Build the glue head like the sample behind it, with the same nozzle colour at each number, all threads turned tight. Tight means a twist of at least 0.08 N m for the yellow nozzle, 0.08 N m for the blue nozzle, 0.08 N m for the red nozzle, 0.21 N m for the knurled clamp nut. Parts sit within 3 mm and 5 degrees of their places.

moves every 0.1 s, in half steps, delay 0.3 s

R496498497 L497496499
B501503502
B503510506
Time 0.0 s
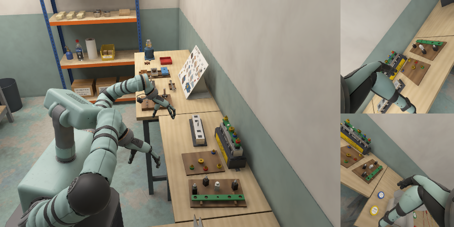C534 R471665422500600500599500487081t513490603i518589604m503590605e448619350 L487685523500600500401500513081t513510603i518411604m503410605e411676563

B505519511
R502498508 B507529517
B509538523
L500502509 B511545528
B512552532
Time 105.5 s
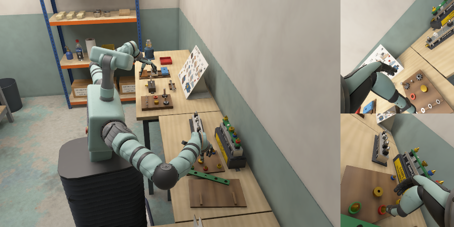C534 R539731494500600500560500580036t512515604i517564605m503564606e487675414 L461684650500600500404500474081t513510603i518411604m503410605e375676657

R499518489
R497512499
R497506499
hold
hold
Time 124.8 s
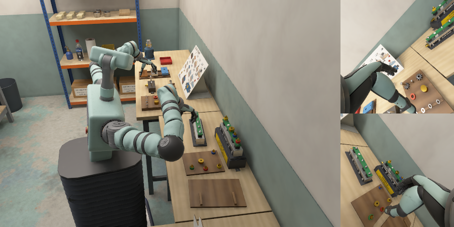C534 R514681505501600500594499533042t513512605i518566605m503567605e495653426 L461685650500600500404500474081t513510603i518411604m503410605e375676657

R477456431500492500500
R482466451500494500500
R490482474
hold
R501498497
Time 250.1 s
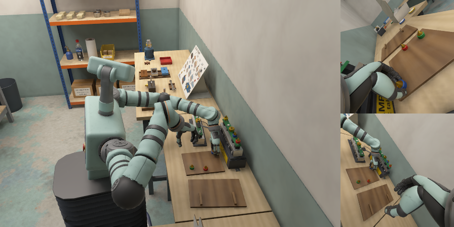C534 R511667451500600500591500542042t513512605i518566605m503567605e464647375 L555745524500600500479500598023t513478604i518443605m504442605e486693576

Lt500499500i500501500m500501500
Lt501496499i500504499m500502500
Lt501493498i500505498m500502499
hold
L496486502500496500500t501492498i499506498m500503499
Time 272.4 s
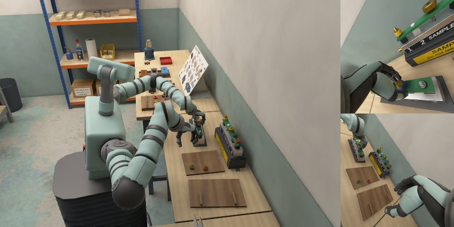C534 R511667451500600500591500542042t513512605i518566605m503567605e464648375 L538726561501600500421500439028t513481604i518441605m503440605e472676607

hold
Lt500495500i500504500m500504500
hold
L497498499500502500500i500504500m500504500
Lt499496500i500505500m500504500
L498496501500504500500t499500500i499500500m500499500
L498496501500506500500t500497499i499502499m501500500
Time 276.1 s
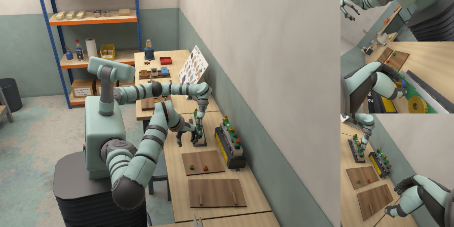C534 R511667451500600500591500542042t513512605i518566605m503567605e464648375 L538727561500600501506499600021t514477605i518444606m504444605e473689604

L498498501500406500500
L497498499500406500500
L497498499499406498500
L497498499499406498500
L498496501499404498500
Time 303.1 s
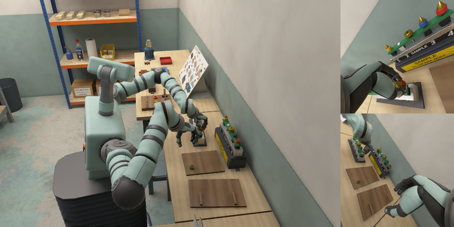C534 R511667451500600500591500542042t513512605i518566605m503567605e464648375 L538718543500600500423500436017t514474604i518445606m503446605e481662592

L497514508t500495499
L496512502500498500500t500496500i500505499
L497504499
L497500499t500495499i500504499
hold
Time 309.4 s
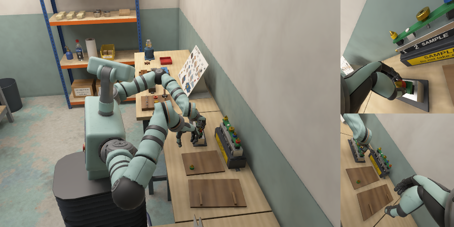C534 R511667450500600500591500542042t513512605i518566605m503567605e464648375 L538726549500600500427500431016t513475604i518446605m503447604e481663591

L496500502499600498500
L496500502499602498500
L497500504497602499500
L497500504498600501500
L499500503500598500500
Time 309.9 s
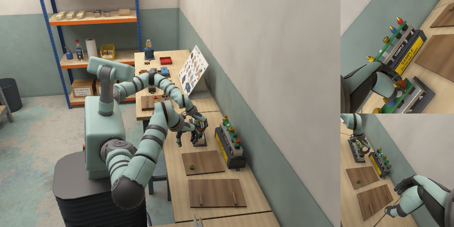C534 R511667451500600500591500542042t513512605i518566605m503567605e464648375 L538726549499600501402499518016t513474604i518445606m503447604e469673610

L499500503499598498500
L499500503497600499500
L499500503498602501500
L496500502500600500500
L496500502500600500500
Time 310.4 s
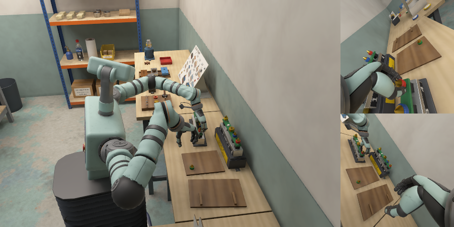C534 R511667450500600500591500542042t513512605i518566605m503567605e464648375 L538726549500600501456499590016t514474604i518444606m503447604e467680611

L498500501500594500500
L498498501500558500500
L496498502500520500500
hold
Lt500497499i500506498
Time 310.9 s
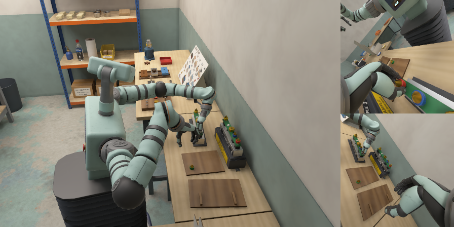C534 R511667450500600500591500542042t513512605i518566605m503567605e464648375 L538726549500600499542501591016t513474604i518445606m503446604e481684593

Li500505499
L496500502502496499500t500499500i500502500m500501500
L497500504502490499500t501500500i500499500m500499500
L497498504500474500500t500501500i500498500m500498500
L497498504500452500500t500502500i500498500m500498500
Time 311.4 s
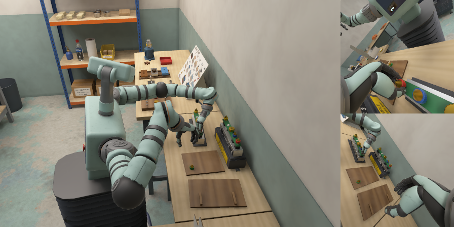C534 R511667450500600500591500542042t513512605i518566605m503567605e464648375 L538726549500600500545500589016t513474604i518445606m503446604e482684590

L496498502500430500500t500502500i500498500m500497500
L496496502500412500500t500504500i500496500m500496500
L498496501499406498500
L497496499499404498500m500499500
L497496499497404499500
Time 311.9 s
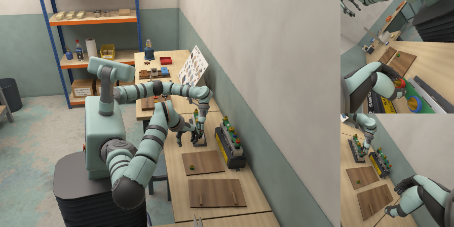C534 R511667451500600500591500542042t513512605i518566605m503567605e464648375 L538727550499600501503499600022t513477604i518441606m503443605e476685600

L497496499497404499500t500501500i500501499m500500501
L497496499499406498500t500502500
L497496499499406498500m500499500
L497496499500404500500
L497496499500404500500
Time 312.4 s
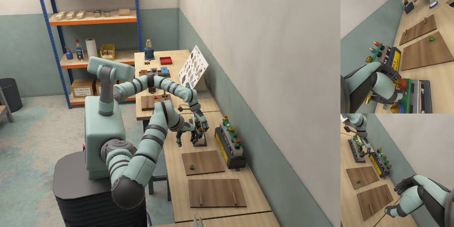C534 R511667451500600500591500542042t513512605i518566605m503567605e464648375 L538726550500600501423499563027t512480604i518439605m503441605e466679612

L500496500499404498500
L500496500500404500500
L498496501502412499500
L498496501502424499500
L498496501500442500500
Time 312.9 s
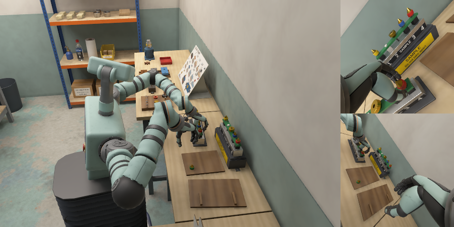C534 R511667451500600500591500542042t513512605i518566605m503567605e464648375 L538726549500600499402500479029t512481604i518440605m503440605e471671607

L496496502501458502500
L496498502501472502500
L498498501500486500500
L498498501500494500500
hold
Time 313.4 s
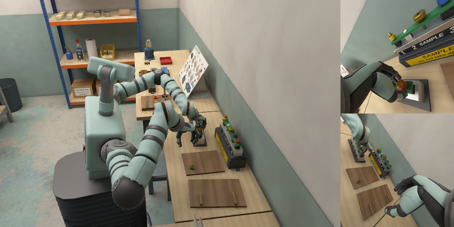C534 R511667450500600500591500542042t513512605i518566605m503567605e464648375 L538726549500600500429500429029t512481604i518440605m503440605e480665594

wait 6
Lt500496500i500504500m500504500
L498496501500502500500
Li500504500m500504500
L498498501500502500500t500499500i500504500m500504500
Lt500502500i500504500m500504500
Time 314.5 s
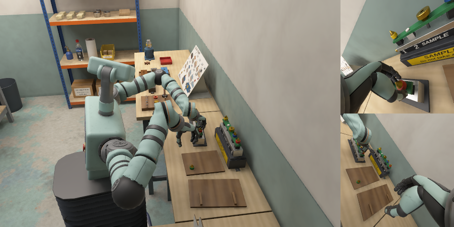C534 R511667451500600500591500542042t513512605i518566605m503567605e464648375 L538726549500600500432500426027t512481604i518441605m503441605e481664592

L496496502500504500500t500499500i499500500m500499500
L496496502500512500500t501495499i500501499m500500499
L496498502499526498500t501493499i500502499
L496498502499556498500t501496499i500502499
L498498501500586500500t500495499i500502500
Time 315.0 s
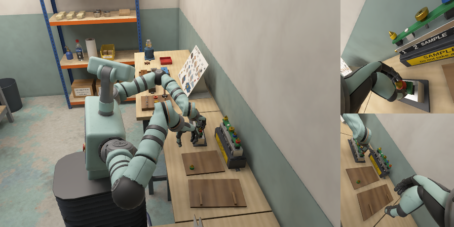C534 R511667450500600500591500542042t513512605i518566605m503567605e464648375 L538726549500600500431500428021t512479604i518446605m503447605e481664593

L497498504500600500500t499495499i500503499m500501500
L497498504498604501500t499494498i500504499
L499498503497606499500t499493498i499505499m500502500
L499498503499604498500t499492498i499506499
L499498503499604498500t499491498m501502500
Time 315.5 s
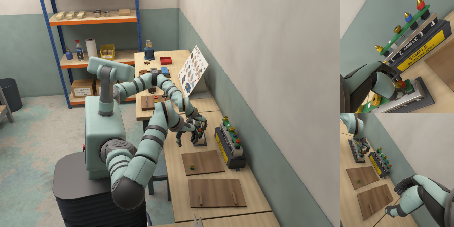C534 R511667450500600500591500542042t513512605i518566605m503567605e464648375 L538726549499600501402500480018t514476604i518446605m503446604e472672605

L499498503497604499500i500507498
L501498502497602499500t499490498i500508498m500504499
L501498502498604501500m500504499
L500498500498604501500
L500498500498604501500
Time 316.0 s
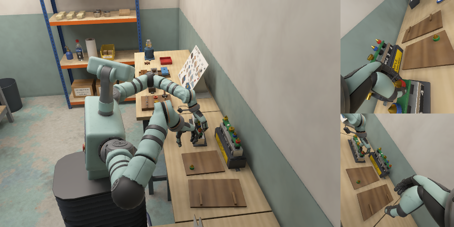C534 R511667451500600500591500542042t513512605i518566605m503567605e464648375 L538726549500600501430499571016t514475604i518446605m504447605e466679612

L499498498500604500500
L499496498500598500500
L499496498500562500500
L497498499500522500500
hold
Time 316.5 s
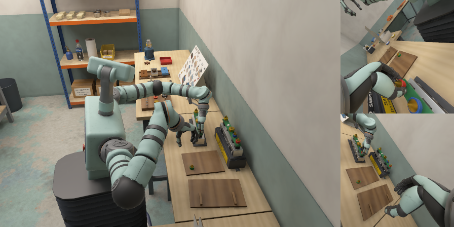C534 R511667451500600500591500542042t513512605i518566605m503567605e464648375 L538726549500600500520500598016t514475604i518446605m503447605e478685597

Lt497490497
Lt498492498i499505498m500502499
L499496498500498500500t500497500i500502500m500501500
L499496498500492500500t501500500i500499500m500499500
L497498499500472500500t501501500i500499500
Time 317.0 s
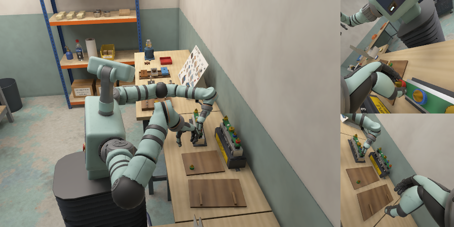C534 R511667451500600500591500542042t513512605i518566605m503567605e464648375 L538726549500600500545500589016t514475604i518447605m504448605e482684590

L498498501500450500500t500502500i500498500m500498500
L496498502500430500500t500502500i500497500m500497500
L496496502499414498500t500504500i500495500m500495500
L496496502499406498500t500503500
L496498502497404499500t499502500i500498500m500497500
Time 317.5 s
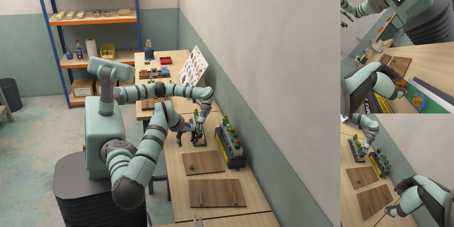C534 R511667450500600500591500542042t513512605i518566605m503567605e464648375 L538726549500600500526500597020t514478605i518445605m503446605e479685596

L496498502497404499500m500498500
L497496499500406500500
L497496499500406500500
L498496501499406498500t499500500
L498496501499404498500
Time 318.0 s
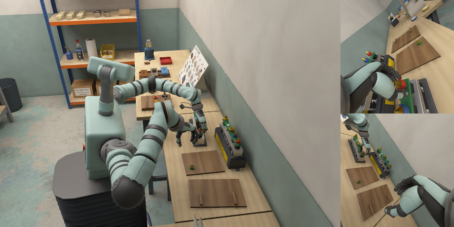C534 R511667451500600500591500542042t513512605i518566605m503567605e464648375 L538727549500600500442500582028t514481605i518440605m503441605e467682611

L498496501500404500500
L500496500500404500500
L500496500500404500500
L500496500502412499500
L498496501502424499500
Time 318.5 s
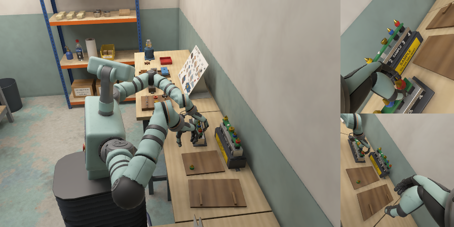C534 R511667451500600500591500542042t513512605i518566605m503567605e464648375 L538726549499600500400499506028t513481605i518440605m503440605e469673609

L498496501502440499500
L498496501500458500500
L496496502500474500500
L496498502501486502500
L498498501501494502500
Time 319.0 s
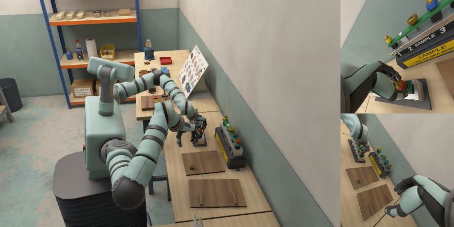C534 R511667450500600500591500542042t513512605i518566605m503567605e464648375 L538726549501600500423500436028t513481605i518440605m503440605e479667596

L498498501500498500500
hold
L496496502
Lt500496500i500503500m500502500
Lt500494500i500505500m500505500
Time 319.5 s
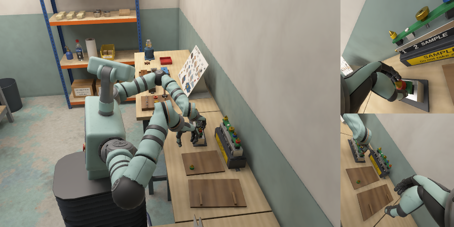C534 R511667451500600500591500542042t513512605i518566605m503567605e464648375 L538726549500600500432500426028t513481605i518440605m503440605e481665592

L498498501500502500500t500494500i500505500
Lt500495500i500505500m500505500
L496498502500502500500t500498499i500501499m500499500
Lt501494498i499504499m500500499
L498498501500504500500t501489497i499506498m500501499
L498496501500512500500t501488497i499508498m500503499
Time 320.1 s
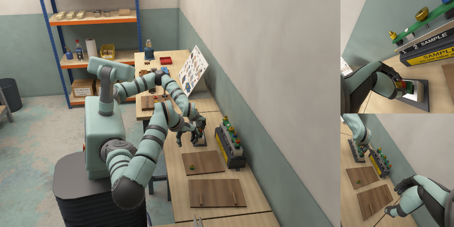C534 R511667450500600500591500542042t513512605i518566605m503567605e464648375 L538726549500600500432500427018t513476605i518445606m503446605e481665592

L496496502500526500500
L496498502500556500500t501488497i500509498m500502500
L499498503498586501500
L497496504497600499500t501489497
L497498504499604498500
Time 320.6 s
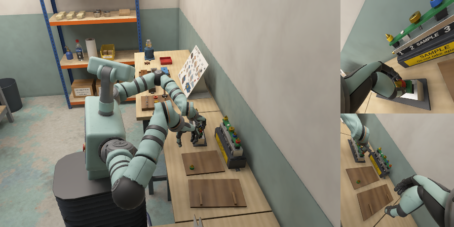C534 R511667450500600500591500542042t513512605i518566605m503567605e464648375 L538726549500600501421500439016t513474604i517445605m503446604e480666595

L498498501499606498500
L498498501497604499500
L498498501498604501500
L498498501498604501500
L500498500497604499500
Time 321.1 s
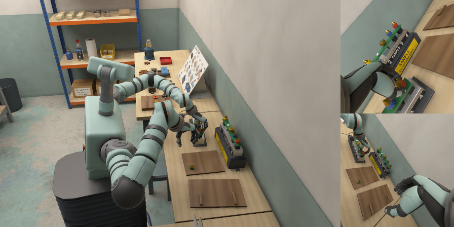C534 R511667451500600500591500542042t513512605i518566605m503567605e464648375 L538726549500600501404499529015t513474604i518445606m503447605e467676611

L500496500497604499500
L499496498500604500500
L499498498500604500500
L497496499500604500500
L497496499500596500500
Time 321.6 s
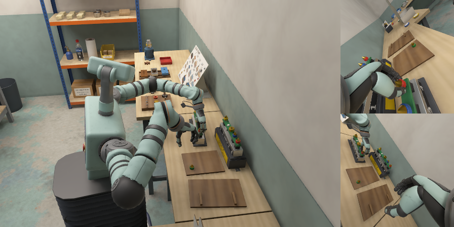C534 R511667451500600500591500542042t513512605i518566605m503567605e464648375 L538726549500600500471500596015t513474604i518445606m503447605e469684609

L497496499500560500500
L497496499502522499500
L496496500
hold
Lt500492498i499507498
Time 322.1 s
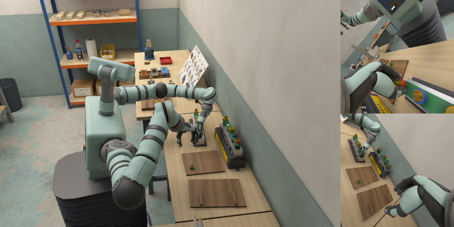C534 R511667450500600500591500542042t513512605i518566605m503567605e464648375 L538726549500600499545501589015t513474604i518445606m503447605e482685591

L497496499500496500500t500497499i500502499
L497496499500490500500t500501500i500499500m500499500
L496496500500474500500t500501500i500498500m500498500
L496496502500452500500t501501500i500498500m500497500
L496498502500430500500t501501500i500497500m500497500
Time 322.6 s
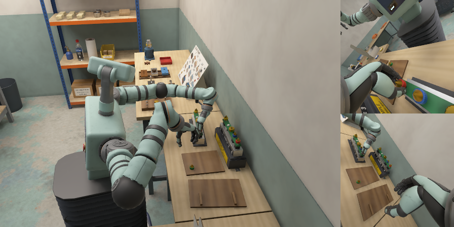C534 R511667451500600500591500542042t513512605i518566605m503567605e464648375 L538726549500600500544500590017t513475605i518445606m503447605e482684590

L496498502500414500500t501505500i500495500m500495500
L496498502500406500500t501505500i500496500
L496496502499404498500i500498500m500497501
L496496502499404498500t500501500
L497498499497406499500i500501500
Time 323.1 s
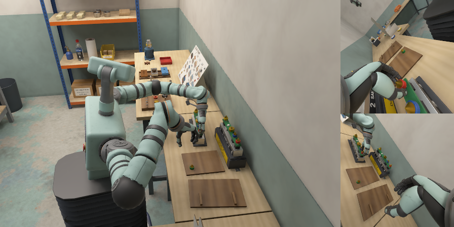C534 R511667451500600500591500542042t513512605i518566605m503567605e464648375 L538727549500600501485499599025t513479605i518440606m503442605e474686603

L497498499497406499500
L498498501500404500500e504476498
L498496501500404500500
L500496500500404500500
L500496500500404500500
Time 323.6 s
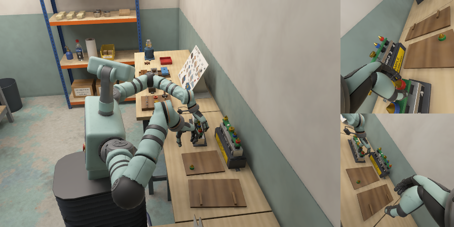C534 R511667451500600500591500542042t513512605i518566605m503567605e464648375 L538727549500600500413500549029t513482605i518440606m503440605e465678613

L498496501502404499500
L498496501502412499500
L500494500502424499500
L498496501503442501500
L496496502503458501500
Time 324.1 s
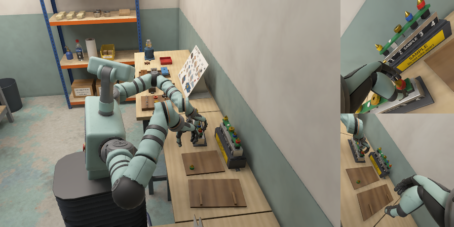C534 R511667451500600500591500542042t513512605i518566605m503567605e464648375 L538727549500600499407500463029t513481605i518440606m503440605e473673604

L496496502500472500500
L498496501500486500500
L498498501500494500500
L498498501500498500500
hold
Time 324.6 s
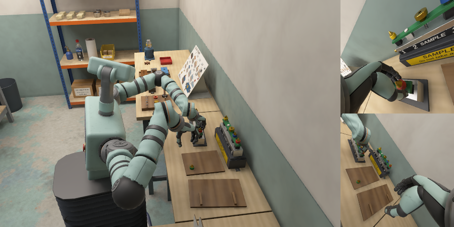C534 R511667450500600500591500542042t513512605i518566605m503567605e464648375 L538726549500600500431500427029t513481605i518440606m503440605e480667593

hold
L496496502t499494500i500506500m500506500
L496496502500502500500
Lt500494500i500507500m500506500
L498498501500502500500t500497499i500503499m500501499
L498498501500502500500t501494498i499505498m500501499
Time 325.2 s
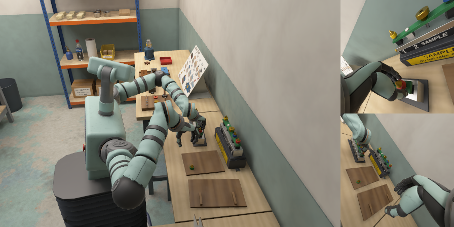C534 R511667450500600500591500542042t513512605i518566605m503567605e464648375 L538726549500600500432500426024t513479605i518443606m503443606e481666593

L496498502500504500500t501493498
L496496502500512500500t501492498i499505499m500502500
L496496502500526500500
L496498502500556500500t500493498
L497498504498586501500t500492498i500507498m500502499
